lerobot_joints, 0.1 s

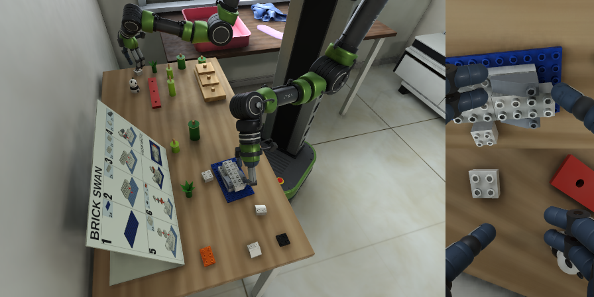R joints 46 13 93 -28 -76 -136, 403 -622 833, 0 0 -100, 1 100 0, 43, tips 0 -31 145, 12 30 147, -12 30 147. L joints -19 15 86 -36 -83 -115, 579 121 805, 0 0 -100, 67 74 0, 52, tips 0 35 132, 12 -34 133, -12 -34 133. Torso joints 616. Base. Camera 995 325 1464, -53 -38 -76, -61 80 2
{"right_j1.pos": 45.7, "right_j2.pos": 12.8, "right_j3.pos": 92.9, "right_j4.pos": -27.8, "right_j5.pos": -76.4, "right_j6.pos": -135.6, "right_grip.pos": 34, "right_thumb_x.pos": 0.0, "right_thumb_y.pos": -30.7, "right_thumb_z.pos": 145.2, "right_index_x.pos": 11.5, "right_index_y.pos": 30.0, "right_index_z.pos": 146.7, "right_middle_x.pos": -11.5, "right_middle_y.pos": 29.6, "right_middle_z.pos": 146.7, "left_j1.pos": -18.5, "left_j2.pos": 14.6, "left_j3.pos": 85.9, "left_j4.pos": -36.2, "left_j5.pos": -83.4, "left_j6.pos": -114.8, "left_grip.pos": 41, "left_thumb_x.pos": 0.0, "left_thumb_y.pos": 35.1, "left_thumb_z.pos": 132.0, "left_index_x.pos": 11.5, "left_index_y.pos": -33.7, "left_index_z.pos": 133.4, "left_middle_x.pos": -11.5, "left_middle_y.pos": -34.1, "left_middle_z.pos": 133.4, "t1.pos": 616.2, "forward.pos": 0.0, "left.pos": 0.0, "turn_left.pos": 0.0}

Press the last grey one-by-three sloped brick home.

{"right_j1.pos": 45.7, "right_j2.pos": 12.8, "right_j3.pos": 92.9, "right_j4.pos": -27.8, "right_j5.pos": -76.4, "right_j6.pos": -135.6, "right_grip.pos": 35, "right_thumb_x.pos": 0.0, "right_thumb_y.pos": -30.9, "right_thumb_z.pos": 145.2, "right_index_x.pos": 11.5, "right_index_y.pos": 30.0, "right_index_z.pos": 146.7, "right_middle_x.pos": -11.5, "right_middle_y.pos": 29.8, "right_middle_z.pos": 146.7, "left_j1.pos": -17.9, "left_j2.pos": 15.3, "left_j3.pos": 84.7, "left_j4.pos": -37.6, "left_j5.pos": -86.3, "left_j6.pos": -110.4, "left_grip.pos": 41, "left_thumb_x.pos": 0.0, "left_thumb_y.pos": 35.2, "left_thumb_z.pos": 131.8, "left_index_x.pos": 11.5, "left_index_y.pos": -33.5, "left_index_z.pos": 132.9, "left_middle_x.pos": -11.5, "left_middle_y.pos": -34.2, "left_middle_z.pos": 133.3, "t1.pos": 616.2, "forward.pos": -0.1, "left.pos": -0.1, "turn_left.pos": 0.0}
